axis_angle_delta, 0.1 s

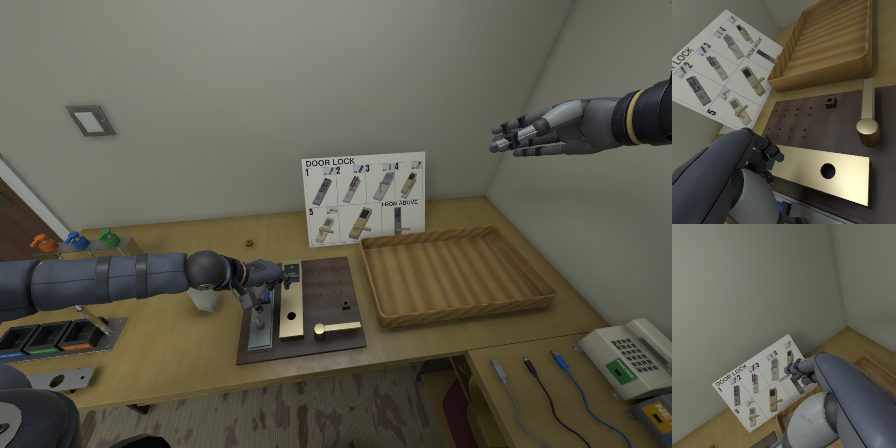R 583 -125 1298, 13 84 -53, 95 -26 -19, 96, tips 15 -12 123, 21 106 124, 4 106 125, -13 107 122, -28 104 102. L 447 270 895, 0 -4 -100, -90 43 -1, 48, tips 15 -3 124, 15 -89 126, 6 -44 74, -10 -40 66, -21 -39 59. Camera 131 22 1472, 72 19 -67, 26 -97 0

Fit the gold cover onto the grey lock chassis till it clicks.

right position: 0.0 0.0 0.0
left position: 1.3 -0.8 -0.1; rotation: 0.39 -0.25 -0.88 15.8; gripper: 4.8; thumb: 0.0 0.0 0.0; index: 0.0 0.0 0.0; middle: 0.0 0.0 0.0; ring: 0.0 0.0 0.0; little: 0.0 0.0 0.0
